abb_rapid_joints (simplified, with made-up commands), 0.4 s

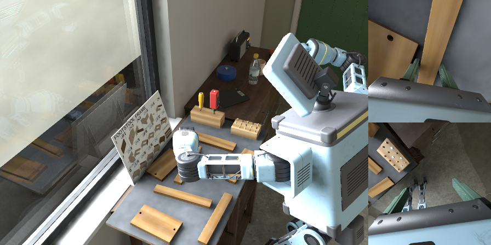R joints 124 60 -86 112 105 -104 54, 418 -303 1138, -1 0 -100, 0 -100 0, 110. L joints 96 46 -96 86 82 -75 -20, 525 296 860, 0 0 -100, -88 -47 0, 50. Torso joints 471. Base. Camera -410 1015 2078, 62 -47 -62, -62 -78 -4
T_ROB_R: MoveAbsJ [124.3,60.2,-85.9,112.4,105.0,-103.9,54.3], v10, fine, tool0;
T_ROB_R: g_MoveTo 110.0;
T_ROB_L: MoveAbsJ [95.8,45.8,-96.4,86.2,82.2,-74.7,-20.3], v10, fine, tool0;
T_ROB_L: g_MoveTo 50.2;
Set_torso [470.9];
Set_base [0.0,0.0,0.0];

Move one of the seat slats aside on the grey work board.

T_ROB_L: g_MoveTo 13.2;
Set_base [0.0,-0.1,0.0];
